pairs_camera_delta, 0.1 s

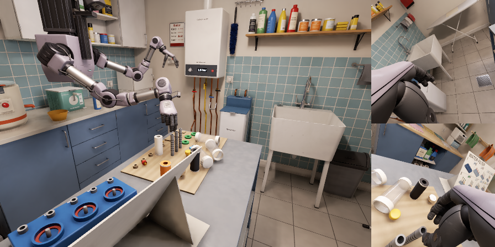R -68 22 948, -1 94 33, 32 31 -89, 24, tips 15 27 125, 22 66 125, 5 67 125, -11 40 66, -27 38 59. L -131 -484 1601, -1 94 33, -100 -1 -1, 96, tips 15 12 123, 26 -105 124, 5 -106 125, -16 -106 122, -40 -102 103. Base. Camera 496, 1 -94 -33

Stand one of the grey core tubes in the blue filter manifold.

R: position x=+1 y=+2 z=+1 rotation rx=+0.0 ry=-0.5 rz=-0.2 grip=-1 thumb thumb_x=+0 thumb_y=+0 thumb_z=+0 index index_x=+0 index_y=+0 index_z=+0 middle middle_x=+0 middle_y=+0 middle_z=+0 ring ring_x=+0 ring_y=+0 ring_z=+0 little little_x=+0 little_y=+0 little_z=+0 | L: position x=+0 y=+0 z=+0
